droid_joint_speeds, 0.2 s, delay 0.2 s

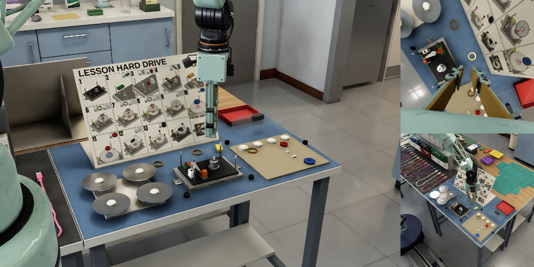R joints -16 58 92 0 31 72, 838 230 92, -2 0 -100, 83 55 -2, 26. Torso joints 288. Base. Camera -110 -517 665, 69 57 -44, 64 -77 0

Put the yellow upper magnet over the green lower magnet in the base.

[0.01, 0.07, -0.03, 0.03, -0.08, -0.20, 0.85, 0.000, 0.000, 0.000, 0.00]
